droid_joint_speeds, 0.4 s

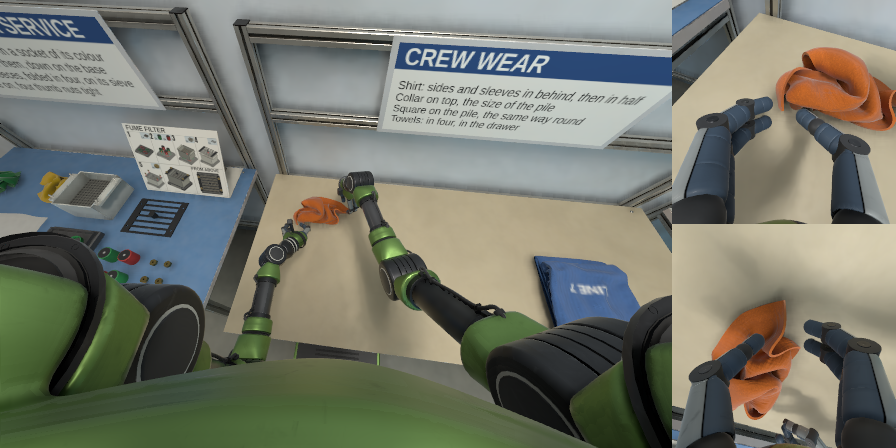R joints -21 28 63 11 -53 163, 661 14 887, 0 0 -100, -83 -56 0, 43, tips 0 -31 146, 12 30 147, -12 30 147. L joints 4 -17 100 56 -39 47, 541 219 873, 79 21 -57, 25 -97 0, 26, tips 0 22 146, 12 -21 146, -12 -21 146. Torso joints 709. Base. Head 6 60. Camera 100 7 1698, 49 5 -87, 10 -100 0

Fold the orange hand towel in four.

[0.00, 0.06, -0.20, 0.02, 0.14, -0.03, 0.66, 0.000, 0.000, 0.000, 0.000, 0.000, 0.000, 0.000, 0.000, 0.000, 0.02, 0.07, -0.14, 0.09, 0.02, -0.12, 0.79, 0.000, 0.000, 0.000, 0.000, 0.000, 0.000, 0.000, 0.000, 0.000, 0.000, 0.000, 0.000, 0.000, 0.00, 0.00]
